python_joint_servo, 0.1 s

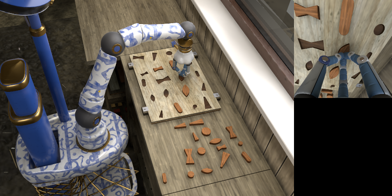R joints -36 25 -29 80 12 79 23, 529 136 843, 0 0 -100, 96 -27 0, 0, tips 0 -5 146, 6 5 146, -6 5 146. Torso joints 273. Base. Camera 91 -921 1943, 16 64 -75, 97 -25 0
arm.servo_j([-0.637, 0.436, -0.509, 1.388, 0.212, 1.371, 0.399])
arm.gripper.move(0.000)
arm.move_thumb(0.000, -0.005, 0.146)
arm.move_index(0.006, 0.005, 0.146)
arm.move_middle(-0.006, 0.005, 0.146)
torso.move(0.273)
base.move(0.000, 0.000, 0.000)

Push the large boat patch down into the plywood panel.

arm.servo_j([-0.599, 0.398, -0.521, 1.403, 0.197, 1.392, 0.354])
arm.gripper.move(0.015)
arm.move_thumb(0.000, -0.019, 0.147)
arm.move_index(0.016, 0.009, 0.146)
arm.move_middle(-0.016, 0.009, 0.146)
